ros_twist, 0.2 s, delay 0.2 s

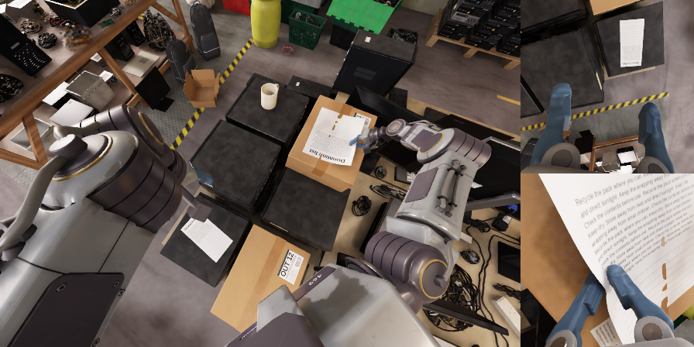R 319 -591 437, 41 22 -89, 78 41 46, 1. L 366 39 768, 0 0 -100, 0 100 0, 72. Base. Camera 207 -30 1105, 30 -20 -93, -54 -84 0

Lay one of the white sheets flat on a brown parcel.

right_twist: {linear: {x: 0.000, y: 0.000, z: 0.000}, angular: {x: 0.00, y: 0.00, z: 0.00}}
right_gripper: {position: 0.000}
left_twist: {linear: {x: 0.000, y: 0.000, z: 0.000}, angular: {x: 0.00, y: 0.00, z: 0.00}}
left_gripper: {position: 0.072}
cmd_vel: {linear: {x: 0.000, y: 0.000}, angular: {z: 0.00}}
